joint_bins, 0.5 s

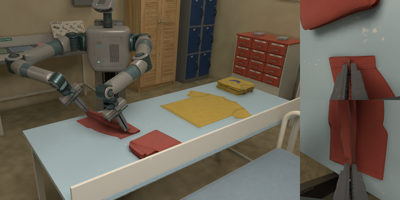R joints 79 44 -89 102 115 -72 17, 516 -122 71, -33 49 -81, 46 -66 -59, 4. L joints 88 0 -106 42 -87 103 -104, 707 106 48, -25 38 -89, 51 -74 -45, 6. Torso joints 661. Base. Camera 2051 92 779, -92 10 -39, 9 100 3

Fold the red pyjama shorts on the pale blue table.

113 128 129 112 134 131 104 1 118 108 122 84 123 131 106 15 131 128 128 128
